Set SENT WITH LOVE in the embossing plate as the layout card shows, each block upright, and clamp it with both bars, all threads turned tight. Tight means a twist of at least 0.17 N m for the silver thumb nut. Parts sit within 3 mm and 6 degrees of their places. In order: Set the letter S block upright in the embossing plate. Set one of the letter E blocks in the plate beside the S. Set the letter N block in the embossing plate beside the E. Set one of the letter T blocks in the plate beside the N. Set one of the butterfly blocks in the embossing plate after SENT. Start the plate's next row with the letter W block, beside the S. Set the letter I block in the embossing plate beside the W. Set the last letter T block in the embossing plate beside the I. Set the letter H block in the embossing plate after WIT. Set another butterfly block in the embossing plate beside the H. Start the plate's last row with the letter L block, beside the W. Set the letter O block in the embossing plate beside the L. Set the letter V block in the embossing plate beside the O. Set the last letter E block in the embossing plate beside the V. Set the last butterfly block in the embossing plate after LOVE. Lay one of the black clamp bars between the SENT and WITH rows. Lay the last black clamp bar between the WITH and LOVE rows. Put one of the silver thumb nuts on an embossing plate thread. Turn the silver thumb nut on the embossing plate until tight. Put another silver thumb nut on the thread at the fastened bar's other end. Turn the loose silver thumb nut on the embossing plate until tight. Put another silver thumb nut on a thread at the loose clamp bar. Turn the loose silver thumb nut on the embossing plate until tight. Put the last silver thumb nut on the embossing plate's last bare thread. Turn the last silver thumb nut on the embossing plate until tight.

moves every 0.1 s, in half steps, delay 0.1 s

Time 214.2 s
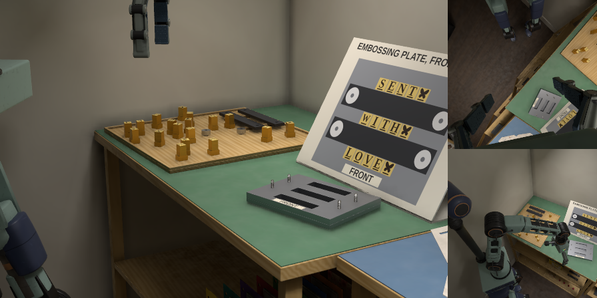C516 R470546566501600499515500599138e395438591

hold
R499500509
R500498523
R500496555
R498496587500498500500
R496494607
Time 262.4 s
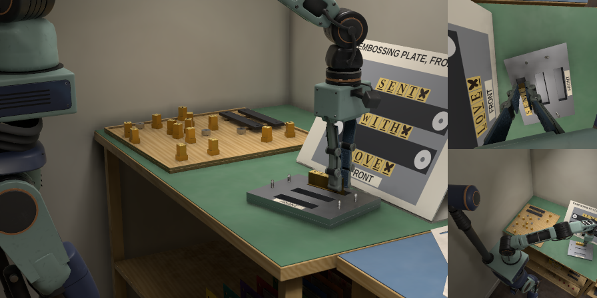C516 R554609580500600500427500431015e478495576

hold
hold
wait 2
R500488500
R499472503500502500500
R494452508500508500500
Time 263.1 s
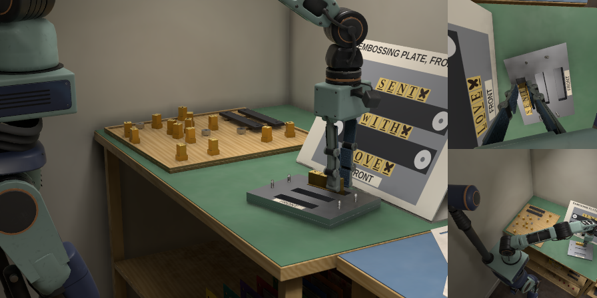C516 R554609580500600500427500431025e478494576

R489442518500520500508
R476454546500548500500
R462478574498576501500
R458492593498594501500
R460496598501602502500
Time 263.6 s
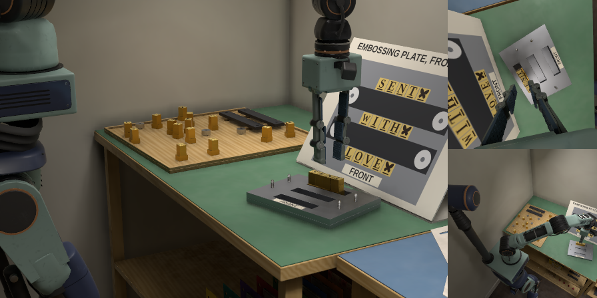C516 R549598590501600500408501460033e474481582

R463498601501604502500
R466500605501604502500
R473500606500602500500
R478500609498604501500
R482500608499604503500
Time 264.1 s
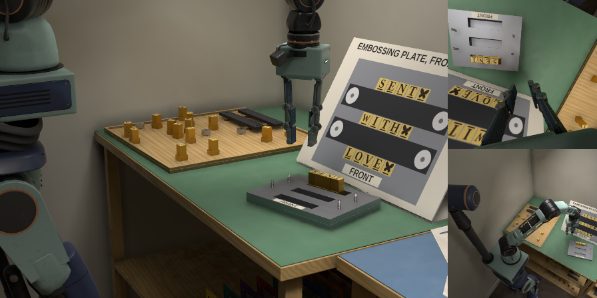C516 R539597618501600500415501552033e473470604

R487500610500606500500
R492498608500602500500
R496498611500604500500
R499500610500604500500
R504502611500604500500
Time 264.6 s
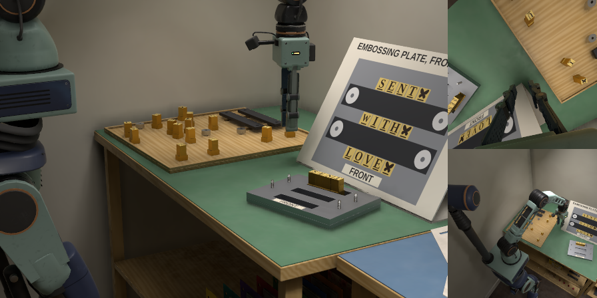C516 R536597648500600500496500600033e472470630

R508502609500602500500
R512500610499602498500
R515504607499600498500
R515508599499594498500
R514516578500574500500
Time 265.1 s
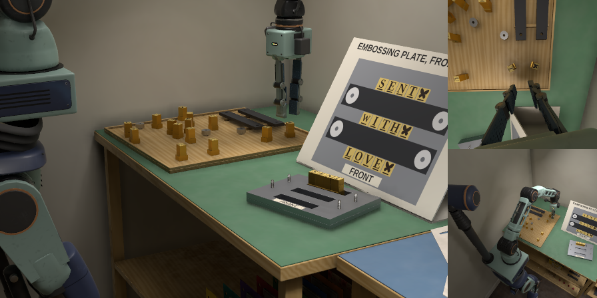C516 R538597678500600500579500561033e469480654

R510520556502552499500
R507518527501528497500
R503510508501510497500
hold
R500500500500500500500
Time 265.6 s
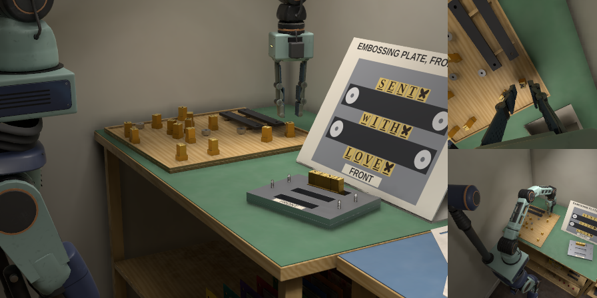C516 R540602691500600500597500523033e469489662

hold
hold
hold
R500508500
R499520503
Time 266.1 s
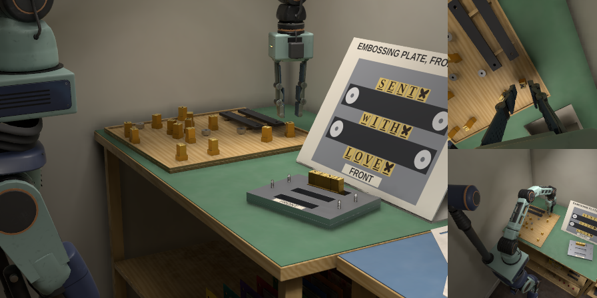C516 R540602691500600500597500523033e469489663

R499532503
R501536502
R500530500
R500518500
R499508498
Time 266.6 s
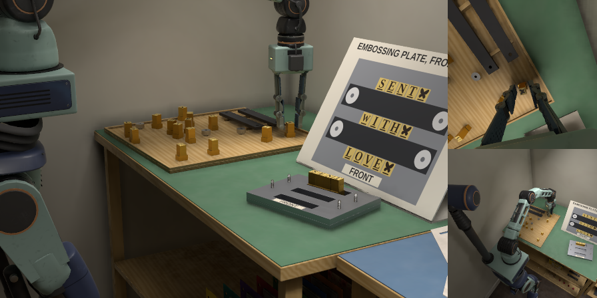C516 R540609691500600500597500523033e470494663

hold
R500500500
R500500500500500500468
hold
R500500500
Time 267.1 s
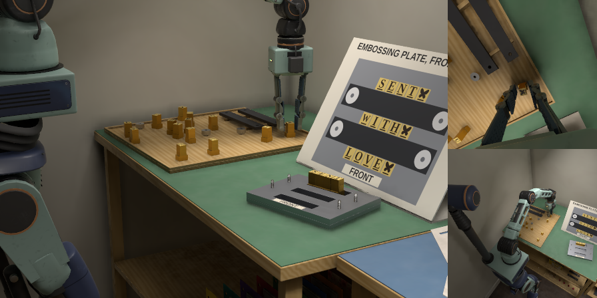C516 R540610691500600500597500523028e470494664

hold
hold
hold
hold
hold
R500488500
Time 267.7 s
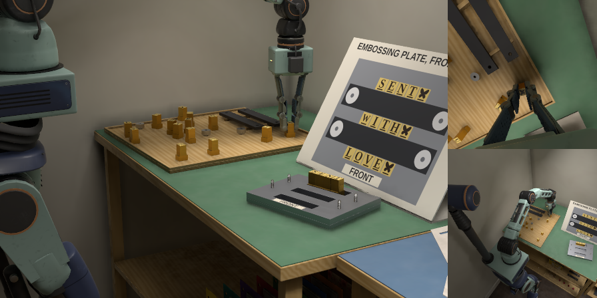C516 R540610691500600500597500523015e470494664

R500472500
R500446500
R498428494500494500500
R493432473500476500500
R486454446501454502500
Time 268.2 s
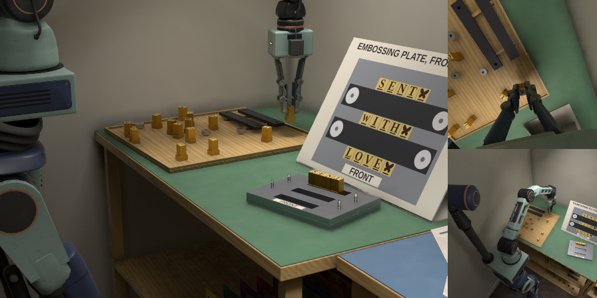C516 R540598690501600500596499527015e468487662

R481476418501428502500e501440436
R478492398501410502500
R478498387501402502500
R482500384501398502500
R486500384501398502500
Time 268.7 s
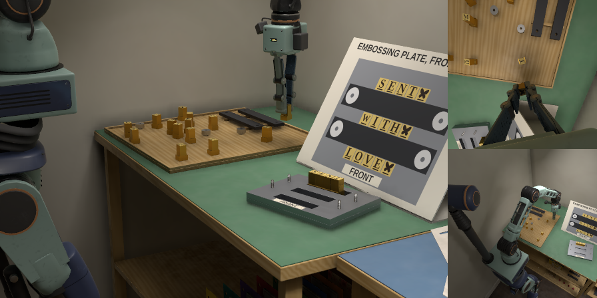C516 R535593665500600500552499585015e467472645

R490500385501400502500
R497498385500398500500
R502498383500398500500
R508500387501400502500
R513500388501400502500
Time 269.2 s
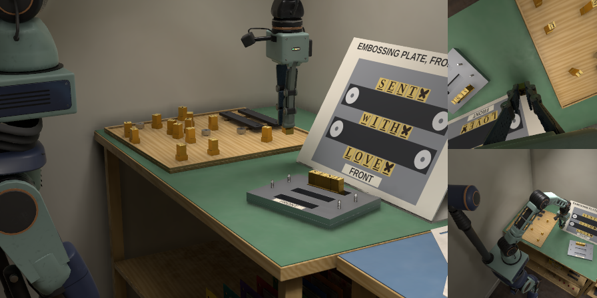C516 R534593633500600500462500592015e469465621

R520500385500398500500
R528500389500400500500
R535500391500398500500
R542500393501398497500
R548500399501400497500
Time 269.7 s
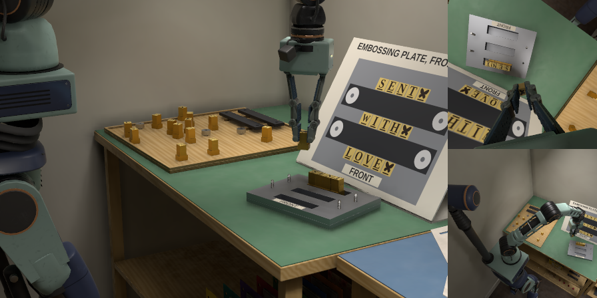C516 R541593603499600500402499521015e472470597

R556500403500402500500
R558504410500406500500
R556510422501414497500
R544526443501436497500
R527540468499462498500
